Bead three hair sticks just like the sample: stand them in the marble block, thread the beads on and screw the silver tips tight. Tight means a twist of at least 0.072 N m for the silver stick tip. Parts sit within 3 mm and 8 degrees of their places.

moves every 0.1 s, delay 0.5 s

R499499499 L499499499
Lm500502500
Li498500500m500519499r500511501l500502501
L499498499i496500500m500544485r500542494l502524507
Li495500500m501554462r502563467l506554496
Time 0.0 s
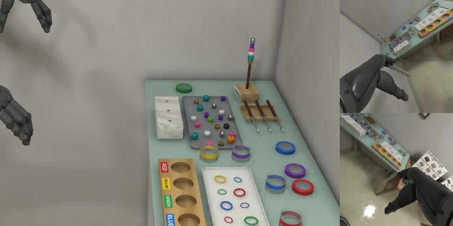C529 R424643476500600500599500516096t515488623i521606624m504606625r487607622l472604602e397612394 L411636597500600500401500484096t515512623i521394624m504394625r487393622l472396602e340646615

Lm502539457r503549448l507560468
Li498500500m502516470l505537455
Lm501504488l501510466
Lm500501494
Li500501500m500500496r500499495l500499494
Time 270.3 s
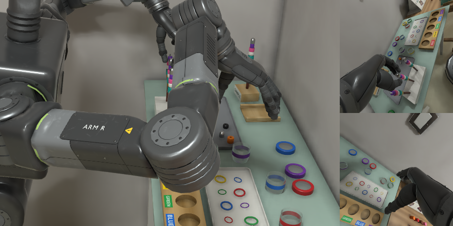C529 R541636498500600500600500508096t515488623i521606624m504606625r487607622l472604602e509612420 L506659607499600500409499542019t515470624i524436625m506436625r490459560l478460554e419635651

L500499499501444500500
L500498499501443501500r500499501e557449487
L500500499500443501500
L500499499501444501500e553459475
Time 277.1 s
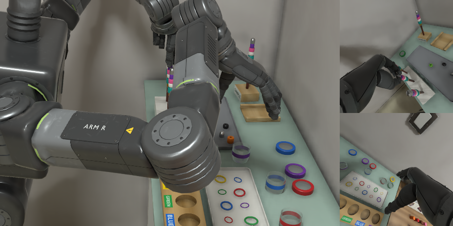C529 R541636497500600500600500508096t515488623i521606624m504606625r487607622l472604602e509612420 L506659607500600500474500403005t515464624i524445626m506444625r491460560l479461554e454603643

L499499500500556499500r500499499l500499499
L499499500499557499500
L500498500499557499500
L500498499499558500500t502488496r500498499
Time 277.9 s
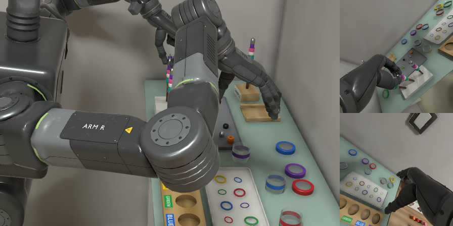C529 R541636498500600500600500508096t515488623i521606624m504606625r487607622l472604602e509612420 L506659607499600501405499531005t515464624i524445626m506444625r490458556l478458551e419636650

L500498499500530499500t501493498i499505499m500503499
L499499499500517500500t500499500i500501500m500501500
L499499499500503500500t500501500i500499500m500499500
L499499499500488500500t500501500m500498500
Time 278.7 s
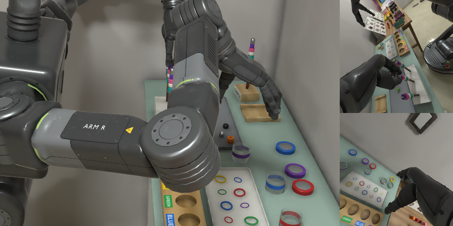C529 R541636497500600500600500508096t515488623i521606624m504606625r487607622l472604602e509612420 L507659607500600500477500597007t516466625i525444626m506444625r490457556l478458551e432624651

L499498498500443500500t500501500r500503504l501502506
L499499498500444500500r500501506l501501503
L499499498500445500500r500501503l500500502
L500499498500445500500i500501500r500500502l500500502
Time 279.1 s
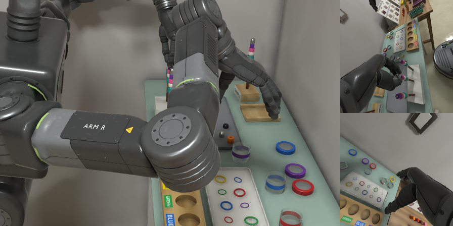C529 R541636498500600500600500508096t515488623i521606624m504606625r487607622l472604602e509612420 L506659607499600500434499575014t516469624i524440626m506440625r490457556l478458551e423632651

L500498498500443500500r500500502
L500499498501442500500e546460499
L500499498501443500500r500500502l500500501e554451493
L501499498501443500500r500500502l500500501
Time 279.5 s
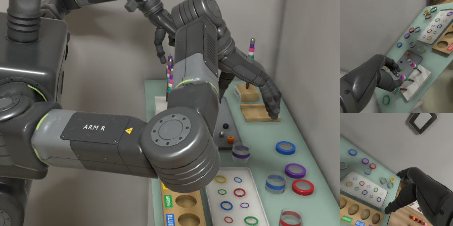C529 R541636497500600500600500508096t515488623i521606624m504606625r487607622l472604602e509612420 L506659607499600500400499509019t516470624i524436626m506436625r490460562l478460556e420634651

L500499499501442501500
L500499498500442502500e556459475
L500499498500446502500t499496500i500506500m500504500l501501501e544463475
L499498499501455501500t499495500i500507500m500505500e531469478
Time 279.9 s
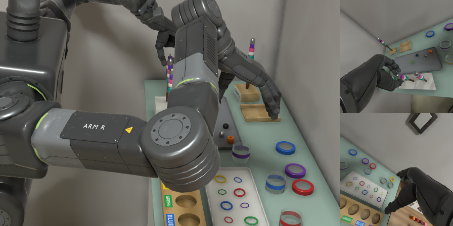C529 R541635498500600500600500508096t515488623i521606624m504606625r487607622l472604602e509611420 L506659606500600499422500437018t516470624i524436626m506436625r490460564l478460558e435621651

L499497499501468501500t500495500i499507499m500505500e519476483
L498498499500483501500t500495500i499507499m500505500
Lt501500500m500506500
L499499500500499500500t501496498i500502499m500502498
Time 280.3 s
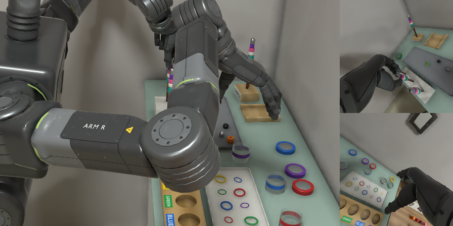C529 R541636498500600500600500508096t515488623i521606624m504606625r487607622l472604602e509612420 L507659606501600499479499402018t516470624i524437626m506436625r490460566l478460559e452608646

Lt501490497i499502499m499502498r500500498l500500498
Lt501485495i499503498m499503497r500500497
Lt501488496r500500497l501500497
L499499499500507500500i499506498m500506498r500500497
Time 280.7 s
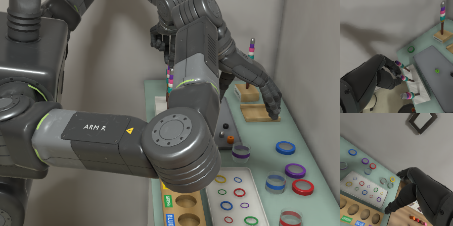C529 R541636497500600500600500508096t515488623i521606624m504606625r487607622l472604602e509612420 L506659606500600500517500401008t515467625i524445626m507442626r490460566l479461559e460599639

L499499499500517500500m500507497r500500497l501499498
L498499499500531500500r500500497l500500498
L498499500500545500500r500500497l500500498e467517519
L498498500500554499500
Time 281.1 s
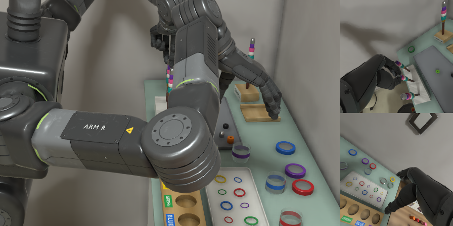C529 R541636498500600500600500508096t515488623i521606624m504606625r487607622l472604602e509612420 L507659606500600500517500401005t515463624i524445625m506441625r490460563l479461557e460599639

L498498500500556499500t499490497i499504499m500506498r500499497l500499498
L499499500500556499500
L499498500500556499500
L499498500500556499500i499504498r499499499l500499499
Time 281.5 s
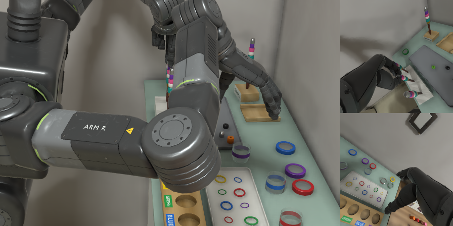C529 R541636497500600500600500508096t515488623i521606624m504606625r487607622l472604602e509612420 L507659606499600499479499402005t516464624i524446625m506442625r491460560l479460554e453603643

L499499500500556499500
L500499500500556500500
L500498500499557500500t498490497r500499499l500499499
L500498500499557500500
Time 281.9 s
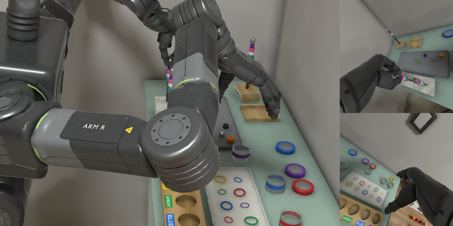C529 R541636498500600500600500508096t515488623i521606624m504606625r487607622l472604602e509612420 L506659607499600499417499444005t516464624i524446625m506442625r491459557l479460552e433621651

L500498500499556499500
L501498499499556499500
L501498499499557500500
L501498499499550500500
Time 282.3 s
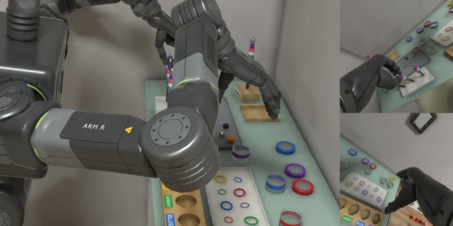C529 R541636498500600500600500508096t515488623i521606624m504606625r487607622l472604602e509612420 L506659607499600501400499507005t516464624i524446625m506442625r490459557l478459552e422634651

L500498499499540500500r500499500
L499499499500526500500t499495499i499502500m500503499
L499498499500513500500t500501500i500499500m500499500r500501500
L499499499500498500500r500501500
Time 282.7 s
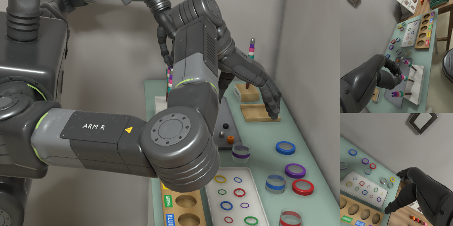C529 R541636498500600500600500508096t515488623i521606624m504606625r487607622l472604602e509612420 L506659607499600501440499580005t515464624i524446625m506442625r490458556l478458551e424630651

L499499499500484500500t500501500i500499500m500498500
L498499499500469500500t500502500i500498500m500498500
L498498499501455500500t500503500i500496500m500497500
L498499499501446500500t500505500i500493500m500496500r500502502l500501501e472526497
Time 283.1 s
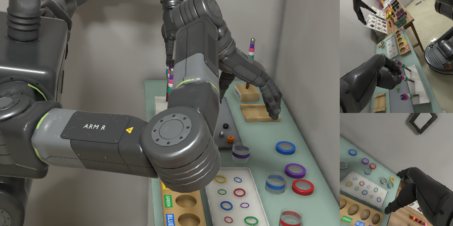C529 R541636498500600500600500508096t515488623i521606624m504606625r487607622l472604602e509612420 L507659607499600500477500597006t515465624i524445626m506442626r490458556l478458551e432624651

L499499499500444499500t500503500r500501506l501502505
L500498498500444499500m500499500r500501505l500501503
L499499498500444500500l501502505
L499499498500443500500r500500502l500501504
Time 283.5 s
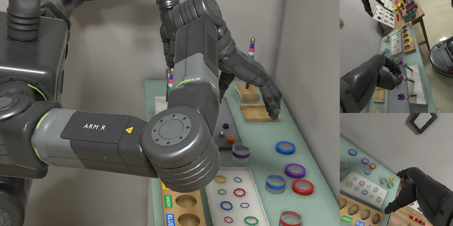C529 R541636498500600500600500508096t515488623i521606624m504606625r487607622l472604602e509612420 L506659607499600500444499583012t515467624i524442625m506439626r490458556l478458551e425630651

L500499499500444500500r500500502
L500498499500444500500r500500502l500500502
L501499499500444500500r500500502e548459497
L501499498501443500500r500500502e557452492
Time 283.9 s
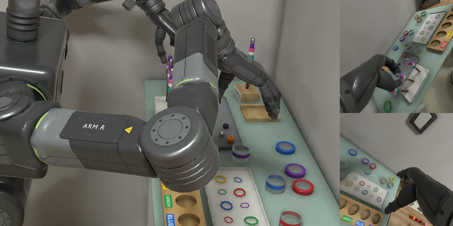C529 R541636498500600500600500508096t515488623i521606624m504606625r487607622l472604602e509612420 L506659607499600500402499521019t515470624i524437625m506436626r490460561l478460555e419635651

L500499498501444501500r500500502
L499499499501443501500e557456480
L500499499500443501500t500499500i500501500m500501500e551459475
L499499499501450501500t500495500i500505500m500506500e540465476
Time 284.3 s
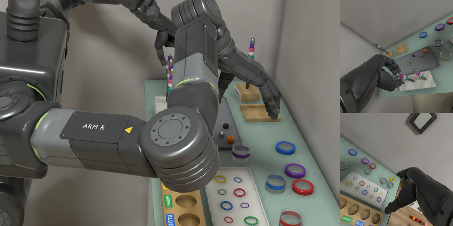C529 R541636498500600500600500508096t515488623i521606624m504606625r487607622l472604602e509612420 L506659607500600499415499448019t515470624i524437625m506436626r490460564l478461559e431624651

L499498499501460502500
L499498499500475501500t500495500i500505500m500506500e516484487
L499499499500488501500t500495500i500505500m500506500
Lt499500500i500506500m500506500
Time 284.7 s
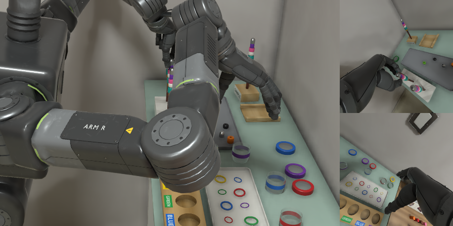C529 R541636498500600500600500508096t515488623i521606624m504606625r487607622l472604602e509612421 L507659607501600499474499403018t515470624i524437625m506436626r490460566l478461559e452607645

Lt500497499i499502499m500502499
Lt500491497i499502498m500502497r500500499l501500499
Lt501486495i499502498m500503497r500500497l501500497
Li499504498m500505497
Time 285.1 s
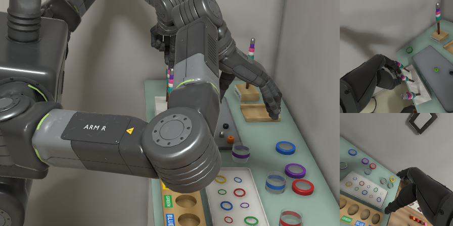C529 R541635497500600500600500508096t515488623i521606624m504606625r487607622l472604602e509612420 L507659606501600500513500401007t515465625i524442626m506443626r490460566l478461559e460600640

Li499506498m499506497r500500497l501500497
L499498500500508500500t501488496i498507498m499507497r500500497
L499498500500519499500r500500497l500500498
L499498500500533499500r500500497l500500498
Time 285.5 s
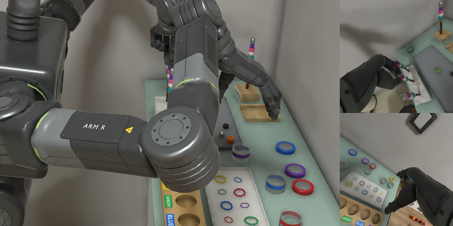C529 R541636498500600500600500508096t515488623i521606624m504606625r487607622l472604602e509612420 L507659606500600500514500401005t515464624i524443625m507444625r490460565l479461558e460600639

L498499499500546500500r500500497l500500498
L498499500500554500500
L498499500500556500500r499499498l500499498
L499499500500556499500
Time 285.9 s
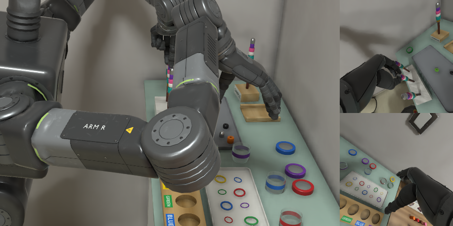C529 R541636497500600500600500508096t515488623i521606624m504606625r487607622l472604602e509612420 L507659607500600500503500400005t516463624i524443625m506444625r491460561l479461555e458601641

L499499500500557499500
L499499500500557499500t499488496m500505498r500498499l500499499
L499498500500557500500
L499498500499556500500e472532497
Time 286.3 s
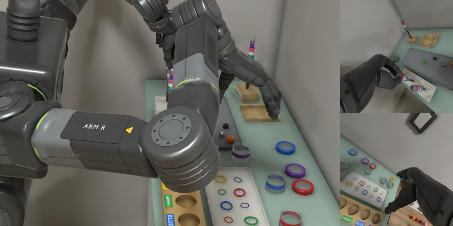C529 R541636498500600500600500508096t515488623i521606624m504606625r487607622l472604602e509612420 L506659607499600500440499420004t517464624i523443625m506445625r490460558l479460552e442613649

L500499500499557500500
L501499499499557499500
L500498499499557500500t497488496i499508497m500504498r500499499l500499500
L500498499499557500500
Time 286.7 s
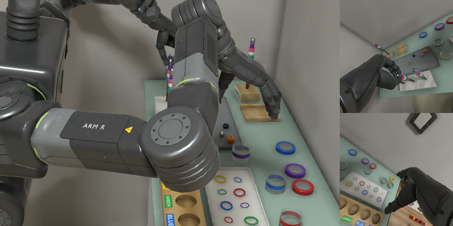C529 R541636498500600500600500508096t515488623i521606624m504606625r487607622l472604602e509612420 L506659607499600501401499484005t517464624i523443626m506445625r490458556l478459551e423631651

L500499499499556500500
L501498499499550500500
L500498499499539500500t498489496i498506498
L500498499500524500500t498495498i499503499m500502499
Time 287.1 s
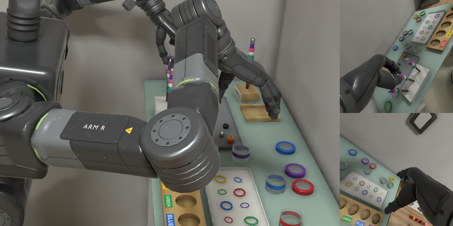C529 R541636498500600500600500508096t515488623i521606624m504606625r487607622l472604602e509612420 L506659607499600501418499557004t517464624i524443626m506445625r490458556l478458551e420635651

L499498499500512499500t500501500i501500500m500499500
L499498499500497500500t500501500i500499500
L498499499500482500500t500501500i500498500m500498500
L498499499501466500500t499502500i500498500m500498500
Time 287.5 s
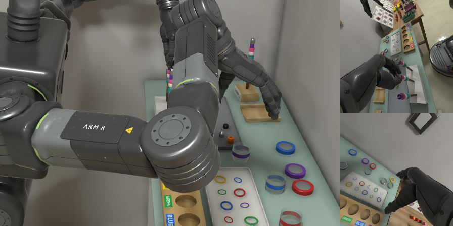C529 R541636498500600500600500508096t515488623i521606624m504606625r487607622l472604602e509612420 L507659607499600500470500595005t516464624i524443625m506445625r490457556l478458551e431626651

L498499499501454500500t499504500i500496500m500496500
L499498499500446500500t499505500i500495500m500493500r500502504l500502503
L499498499500443500500t499503500i499497500l500501503e476522497
L499498498500444500500m500497500r500502507l501502506
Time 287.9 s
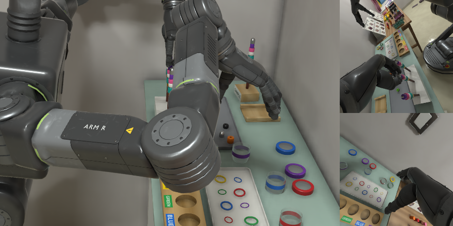C529 R541636498500600500600500508096t515488623i521606624m504606625r487607622l472604602e509612420 L507659607499600500471500596008t517466624i524441626m506443625r490457556l478458551e431626651

L499498498500445499500l501501503
L499499498500445500500r500500504
L500499498500446500500r500500502l500500502
L500499498500445500500r500500502
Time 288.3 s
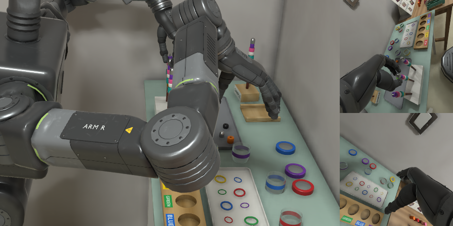C529 R541636498500600500600500508096t515488623i521606624m504606625r487607622l472604602e509612420 L506659607499600500417499556019t516470624i524436626m506437625r490459559l478459553e420634651

L500499498500444500500r500500502
L500499499501442500500l500500502e556453493
L501499498501443501500
L501498499501442501500
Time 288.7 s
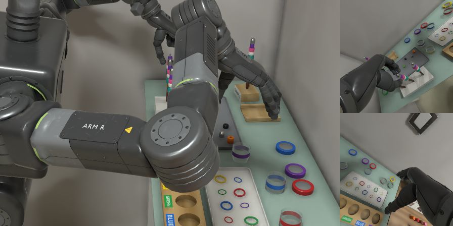C529 R541636498500600500600500508096t515488623i521606624m504606625r487607622l472604602e509612420 L506659607499600499401499485019t515471624i523436626m506436625r490460564l479460557e422631651

L500499498500442501500e553458476
L499499499500449501500t500496500i500506500m500505500l501501500e540463475
L499498499501458501500e528467478
L498498499500472501500t500496500i500506500m500505500
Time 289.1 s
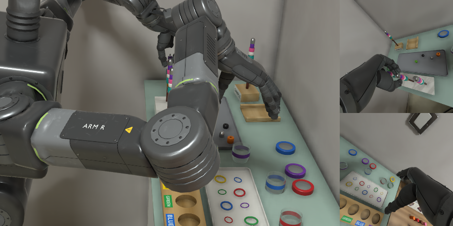C529 R541636498500600500600500508096t515488623i521606624m504606625r487607622l472604602e509612420 L506659607501600499439500421019t515471624i523436626m506436625r490460566l478460559e442616649

L499498499500487501500t500496500i500506500m500505500
Lt500496500i500506500m500505500
Lt500499499i500503499m500501499
L499499499500500500500t500493498i499503498m500502498r500500499l500500499
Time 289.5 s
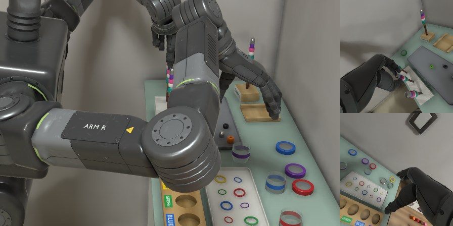C529 R541636497500600500600500508096t515488623i521606624m504606625r487607622l472604602e509612420 L507659607501600500503500400012t515468624i524441626m506440625r490460566l479461560e458602641

Lt501488496i499504498m500504497r500500497l500500498
Lt501488496i499504498l501500497
Lt501492498i499503499r500500497
L499499500500502500500t501492498i499503499m499506498r500500497l501499497
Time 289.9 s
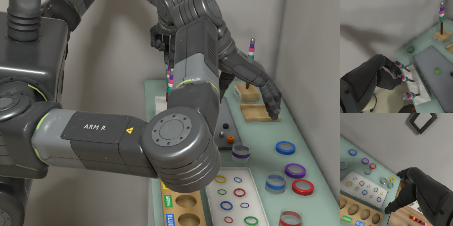C529 R541636498500600500600500508096t515488623i521606624m504606625r487607622l472604602e509612420 L507659607500600500515500401008t515467625i524446626m506443626r490460566l479461560e460600639

L499499500500512500500
L498499499500524500500r500500497l500500498
L498498499500539500500l500500498e473512515
L498499500500549499500t499492498r499500497l500500498
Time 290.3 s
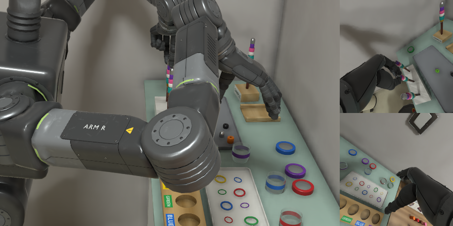C529 R541636497500600500600500508096t515488623i521606624m504606625r487607622l472604602e509612420 L507659606500600500515500401005t515464624i524446625m507442625r490460563l479461557e460600639

L499499500500554499500
L499499500500557499500t498490497i499506498r500499498l500499499
L499499500500557500500t497489496i498507497l500499499
L499498500500557500500t496488496i498508497
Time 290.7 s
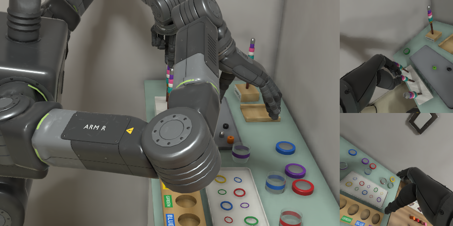C529 R541636497500600500600500508096t515488623i521606624m504606625r487607622l472604602e509612420 L506659606500600500493500400005t516465624i524446625m506443625r491460560l479461554e458601641

L499498500500557499500t497489496m500504498r499499499l500499499
L499498500499557499500
L499498500499557499500r500499499l500499499
L500498500499557499500
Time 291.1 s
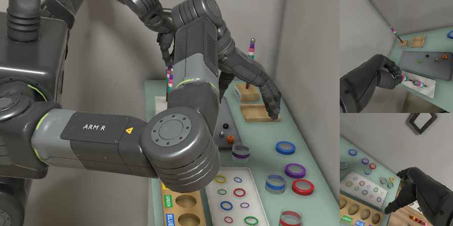C529 R541636498500600500600500508096t515488623i521606624m504606625r487607622l472604602e509612420 L506659607499600500422499437003t520463624i524445626m505446624r490459557l479460552e435619651

L500498500499557499500t492491496r500498499
L500498500499557500500
L500498499499557500500t492492497
L500497499499555500500
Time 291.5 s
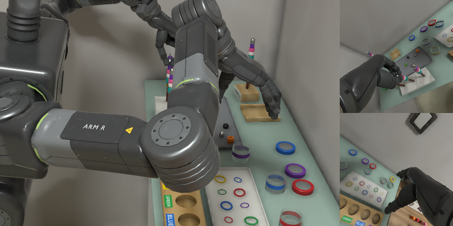C529 R541636498500600500600500508096t515488623i521606624m504606625r487607622l472604602e509612420 L506659607499600500400499499001t522462623i524445625m505446624r490458557l478459551e423633651

L500497498499546500500t490494498i498510496m501498501
L500497498499533500500t490497499i499508497
L499497499500518499500t489496499i498509497m501497501
L499497499500507499500
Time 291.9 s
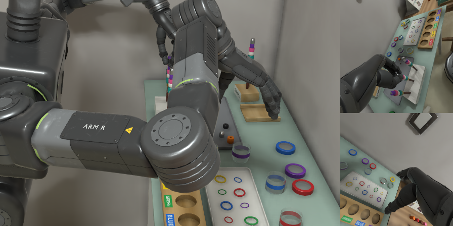C529 R541636498500600500600500508096t515488623i521606624m504606625r487607622l472604602e509612420 L506659607499600501434499575000t526459622i524444626m505450622r490457556l478458551e423632651

Lt489495499i497510497m500498501
hold
L499497499t489499500i498509498m500497502
Li498509497
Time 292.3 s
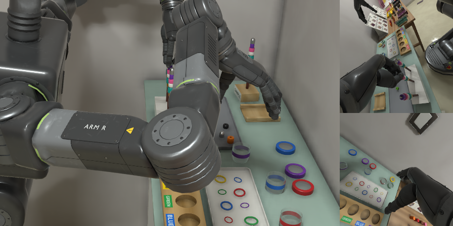C529 R541636498500600500600500508096t515488623i521606624m504606625r487607622l472604602e509612420 L507659607500600500477500597000t528456621i525444626m505452621r490457556l478458551e432625651

L499497499m501497501
L499497499t489497499
Lt489496499m501498501
Lt489494498i498510496m500499500
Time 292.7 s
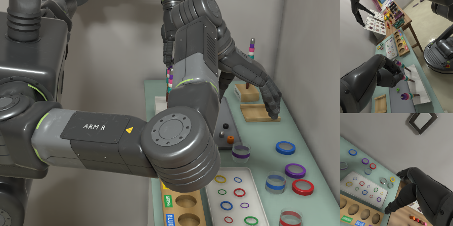C529 R541636498500600500600500508096t515488623i521606624m504606625r487607622l472604602e509612420 L507659607500600500478500597000t527457622i524443627m505452622r490457556l478458551e432625651

hold
Lt489493498i497511497m500501500
hold
L499497499500493500500t489495498i497509497m501499500
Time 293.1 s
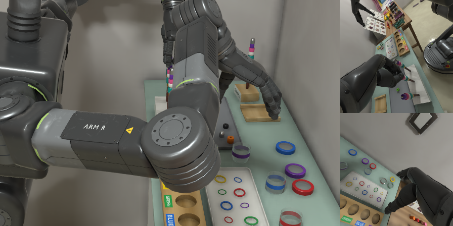C529 R541636498500600500600500508096t515488623i521606624m504606625r487607622l472604602e509612420 L507659607500600500477500597000t527457622i524444627m506452622r490457556l478458551e432625651

L499497499500482501500t489497499m501498501
L498498499500480500500t489498499i498508497m501497501
L498499499500488500500t489499500i498507498r500500501l500500501
Lt489500500i499506498m500496502r500501502
Lr500501503l501501502
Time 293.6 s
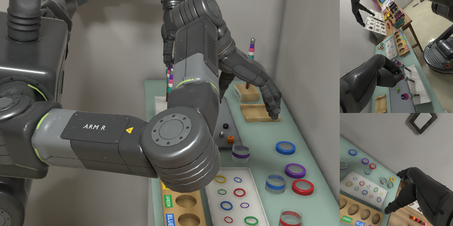C529 R541636498500600500600500508096t515488623i521606624m504606625r487607622l472604602e509612420 L507659607500600500477500597000t527457623i525444627m505452623r490457556l478458551e431625651

L500499499t489499500r500501503l501501503
hold
hold
L499500499
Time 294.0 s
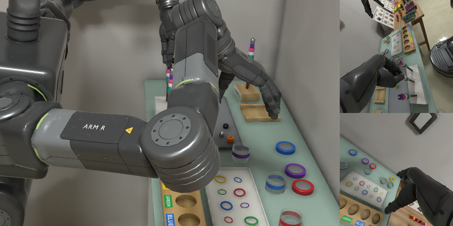C529 R541636498500600500600500508096t515488623i521606624m504606625r487607622l472604602e509612420 L506659607500600499458501591000t527460623i525444627m506451623r490457556l478458551e428628651

hold
L499501499t491498499m501497501r500501501l500501501
hold
hold
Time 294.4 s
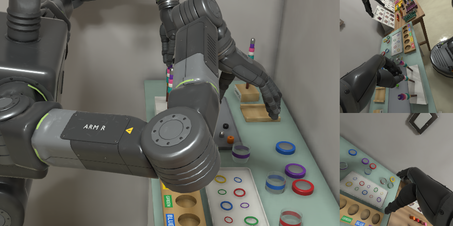C529 R541636498500600500600500508096t515488623i521606624m504606625r487607622l472604602e509612420 L507659607500600500458500591000t526461624i526445627m505451623r490458560l479459554e428628651

hold
L499500499501499500500
Lt494499500i498504499m500498501
Lt498500500i499501499m500499500
Lt500501500i500499500
L499500499500501500500t499502500i500499500m500498500
Lt499503500i500498500m500497500
